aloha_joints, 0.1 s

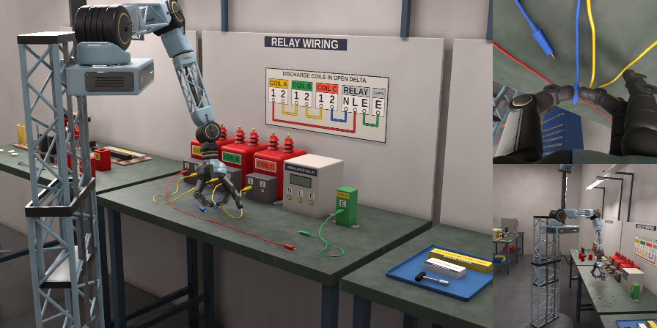R joints -77 82 -22 106 46 15 21, 370 321 43, 8 -34 -94, 100 5 7, 5, tips 0 -13 159, 30 94 177, 0 15 160, -30 94 176. Torso joints 925. Base. Camera 459 -1898 763, 1 97 -24, 100 -1 0
[-1.342, 1.437, -0.380, 1.854, 0.807, 0.254, 0.371, 0.03, 0.000, -0.013, 0.159, 0.030, 0.094, 0.177, 0.000, 0.015, 0.160, -0.030, 0.094, 0.176, 0.925, 0.000, 0.000, 0.000]

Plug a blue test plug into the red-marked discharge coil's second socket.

[-1.355, 1.389, -0.370, 1.923, 0.770, 0.158, 0.311, 0.00, 0.000, -0.001, 0.152, 0.030, 0.094, 0.177, 0.000, -0.002, 0.151, -0.030, 0.093, 0.176, 0.926, 0.000, 0.000, 0.000]
